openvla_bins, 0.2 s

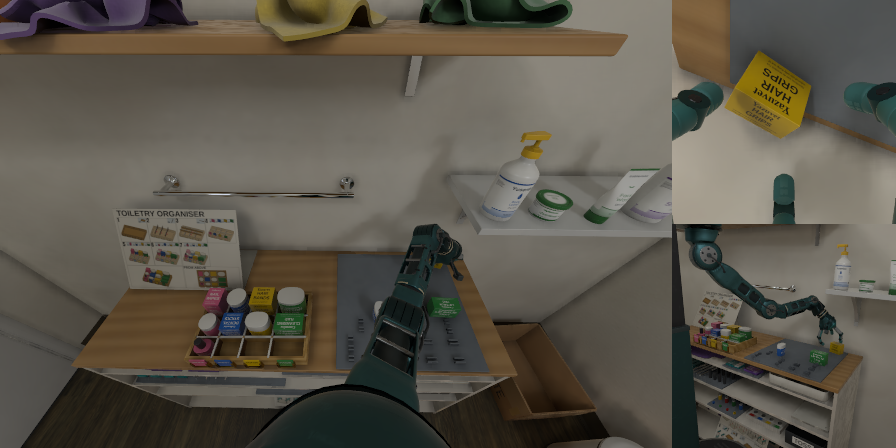R 360 120 837, 16 33 93, -97 -13 21, 96, tips 0 -57 152, 49 28 153, -49 28 152. Base. Head 8 44. Camera 765, 0 -72 -69

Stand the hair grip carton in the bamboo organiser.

138 124 135 108 101 71 167 128 128 128 128 128 128 128 128 128 128 128 128 128 128
